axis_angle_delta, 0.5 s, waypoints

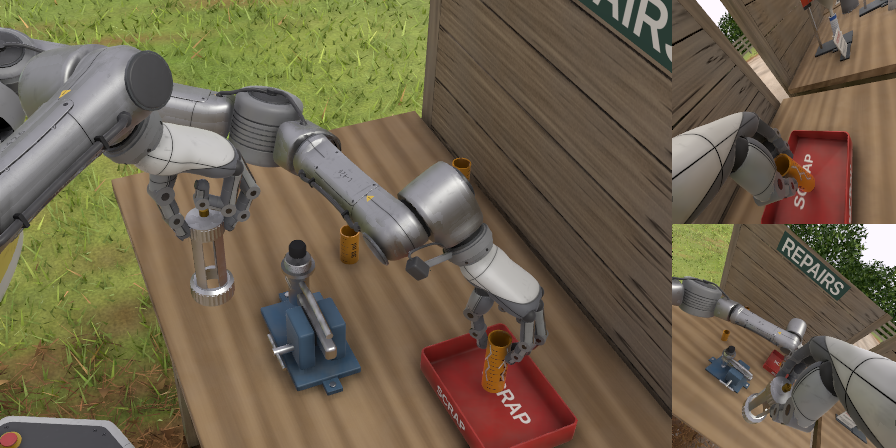R 454 -130 387, 0 0 -100, 88 47 0, 33, tips 14 26 134, 26 75 135, 7 75 135, -11 46 60. L 814 -47 112, 0 0 -100, -93 36 0, 25, tips 15 -28 134, 26 -69 136, 7 -69 135, -12 -46 60. Base. Camera 639 -883 1036, -4 76 -65, 100 6 0

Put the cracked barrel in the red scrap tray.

right position: 0.0 0.0 0.0; gripper: 1.8; thumb: 0.0 3.1 -1.1; index: -0.3 -1.7 -0.5; middle: -0.1 -1.5 -0.6; ring: 0.0 0.0 0.0
left position: 0.0 0.0 -2.7; rotation: 0.06 -0.97 -0.24 0.1; gripper: 1.0; thumb: 0.0 -1.4 -0.3; index: -0.2 0.8 -0.3; middle: 0.0 0.6 -0.2; ring: 0.0 0.0 0.0
base: 0.0 0.0 0.0
